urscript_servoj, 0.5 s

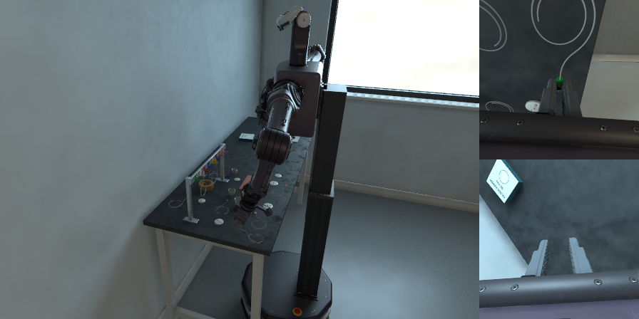R joints 49 113 -83 132 -47 -29 49, 282 -482 220, 24 -29 -93, -78 52 -36, 28. L joints -29 83 -48 122 7 -34 73, 213 311 47, 32 -4 -95, 15 99 0, 8. Torso joints 881. Base. Camera -54 1323 885, 23 -87 -44, -97 -26 1
servoj([0.8484, 1.9658, -1.4472, 2.2963, -0.8177, -0.5044, 0.8590]) # right
rq_move(189) # right
servoj([-0.5107, 1.4495, -0.8398, 2.1346, 0.1250, -0.5992, 1.2733]) # left
rq_move(236) # left
set_torso([0.881])
set_base([0.000, 0.000, 0.0000])

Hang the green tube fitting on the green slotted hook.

servoj([0.8484, 1.9680, -1.4476, 2.2983, -0.8166, -0.5044, 0.8586]) # right
servoj([-0.6454, 1.6739, -0.9848, 2.3403, 0.6713, -0.5347, 1.0929]) # left
rq_move(254) # left
set_base([0.000, 0.000, -0.0001])
